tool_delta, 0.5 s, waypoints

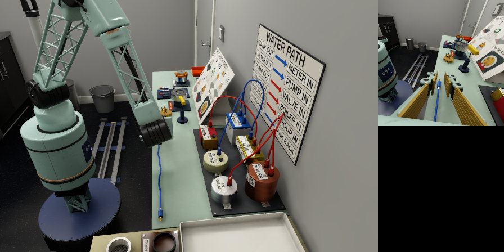R -141 634 970, -10 50 86, 99 0 12, 24. Camera 701, 0 55 84, 100 0 0

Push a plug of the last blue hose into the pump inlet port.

R466499520500500500500
